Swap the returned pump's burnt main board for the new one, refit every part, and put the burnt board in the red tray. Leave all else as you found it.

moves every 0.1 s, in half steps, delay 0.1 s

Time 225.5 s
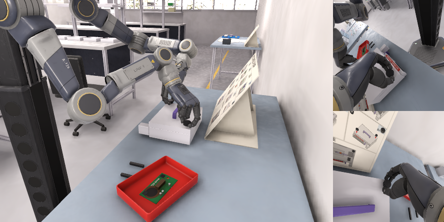C524 R520589426500600500587500451025t516527624i524566625m506567625r490542556l478542551e439563386 L505590477500600500540500592025t515474624i523435625m506433625r490457556l478458551e457543549

R498500500500388500500t500498500i500502500r500499502l500498503 L496500501502388500500t500502500i500497500r500501502l500501501
R498500498502388500500t500499500r500499506l500499503e476490441 L498500498500390500500t500501500r500502506l501502505
R498500498502390500500i500501500l501498506 L497500496500390500500r500502504l501501504
R499498496502392500500l501499503 L498498498500392500500r500502507l501501506
R500500498502392502500r500500502 L498498498500392498500
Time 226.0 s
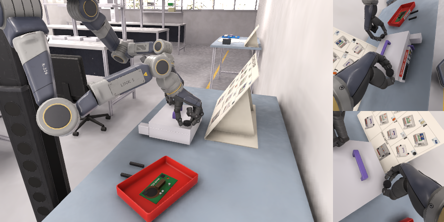C524 R519590426500600499586501550029t515525624i524569625m506569625r490541561l478540555e436559371 L505590477499600500441499581030t515476624i523431625m506431625r490459560l479460555e435556551

R500500498502392502500r500500502l500500502 L498500498502392500500r500501505l500501504
R500498498502390502500r500500502 L498500500502390502500l500500502
R500496500502388502500r500500502 L498502502502388502500
R500496502504388501500t500503500i499498500m500497500r500500503l501499502 L496502503502388502500t500497500i500502500m500503500e545512429
R499496504502388500500t500505500i499496500m500496500 L496504501504388501500t500495500i500504500m500505500
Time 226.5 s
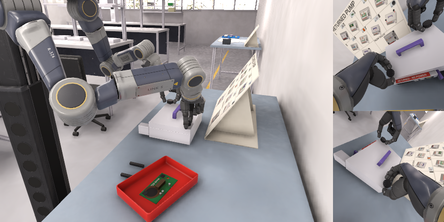C524 R520590426500600499501501600029t515525624i524569625m506569625r490541564l478540558e456543371 L505589477499600498400499492030t515476624i523431625m506431625r490460566l479461559e433567530

R499496504502394500500m500496500 L498502500504392499500
R498494502502430500500t500504500i500496500m500496500 L496500501502430500500t500496500i500504500m500505500
Rt499499500i500496500m500496500 L494498501502472502500t500501500i500504500
R494498501498496500500t500505499i500498500m500499500 Lt501496499i500501500m500502499
R496498501498504500500t501516495i499494498m500495498r500500497l500501498 L496500499502506502500t501484495i499505498m500505497r500499498l500500498
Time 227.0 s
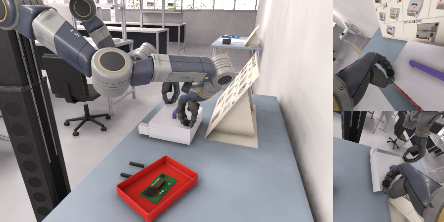C524 R520589426500600501443500582022t515527625i524565626m506563625r490540566l479539559e467534381 L505589477500600499425500434022t515473625i524436625m506436626r490460566l479461559e444566521

R498500498498542500500t503527490i499490496m500491495l500500497e474518466 L496502501500544502500t502474491i498510496m500510495r500500497e477504530
R496500501500586500500t502522492i499492497m500493496r500500497l501500497 L496500501500586500500t502477492i499511496l501500497
R494498501500608500500t502518494m500494497r500500497l501501497 L496498501500606500500t502477492i499511496m500510496r500500497e425512557
R494498501500612500500t504520493i498491497m500492497r500500497l501501498 L496498501500612500500t502475491i499513496m499511495r500500497l501499498e439500559
R496500503500610498500t506523492i498490497m500490496l500500498 L498498500498610498500i498513496m499512495l500500498
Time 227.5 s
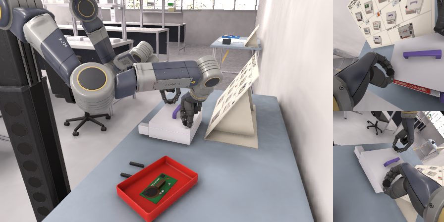C524 R520590426500600499502501600018t513530624i524564625m506563624r490540562l479540556e451546368 L505589477499600500400499491018t515469624i524436625m506437625r491460562l479461556e430567532

R496500503500608498500t506526490i498488496m500489495r500500497l500500498 L498498498498608498500r500500497l500500498e501466579
R496498503502606500500l500500498 L496500499500606500500l500500498
R497498505502606500500t506526490r500501497l500501498 L496500501500606500500
R497498505500608498500l500501498 L496500501498606502500r499499498l500499498
R497498505500608498500 L496500501498606502500
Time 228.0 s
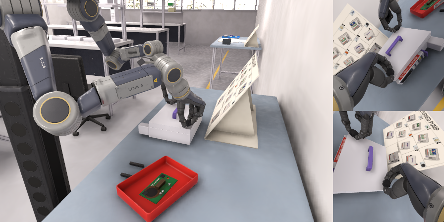C524 R520590425499600500585501552018t514530624i524564625m506562624r490541558l479540553e435559371 L505590477500600501439499580018t515469624i524436625m505437624r491460559l479460553e438553552

R499498504500608498500m499490496r500501498l500501499 L496500501498608500500
R499498504500610498500e532508557 L496498499498612500500r500499498l500499499
R499498504498612498500 L496498499498612502500
R500498502498612500500t507526490r499501499 L496498499498612502500
R500496502500612500500e575470570 L496498499500612500500
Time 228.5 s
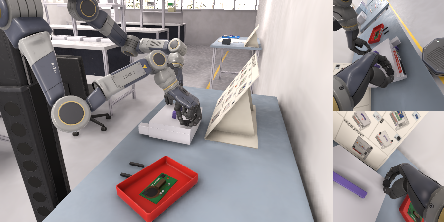C524 R519590426500600500589500455018t514530624i524564625m506562624r490542556l478541551e443561387 L505590477500600500536500593018t515469624i524436625m505437625r490458556l478458551e462540547

R500496502498612498500t507525491 L496498499500612500500t503477491i498512496m500511495r500499500
R500496502498582498500t503512496i499494498m500495498 L496498499500582500500t501489497i499506498m500505498
Rt499500500i500501500m500501500r501500500 L496498499500532500500t500501500i500499500m500499500r500501500
R498498498500478500500t499498500i500502500m500502500 L496498501500476500500t499502500i500498500m500498500r500501500e489504518
R498498498500430500500t500498500i500503500m500503500 L496498501500428500500t499502500i500497500m500497500
